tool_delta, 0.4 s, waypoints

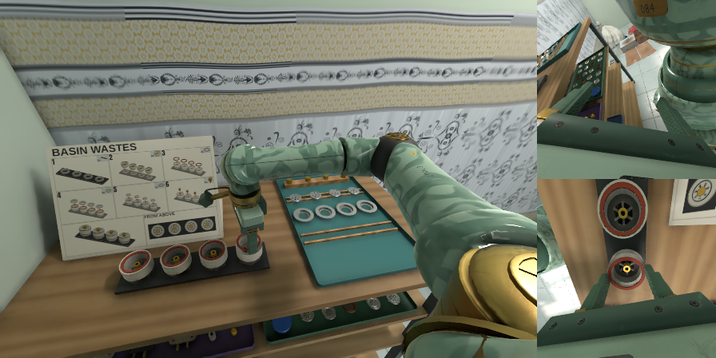R -51 424 381, 0 100 0, -36 0 93, 61. L -142 523 9, 84 45 30, -6 63 -77, 110. Base. Head -43 33. Camera 505, 0 54 84, 100 0 0

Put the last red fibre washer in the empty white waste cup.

R500501502500500500495 L500500500 B500500500
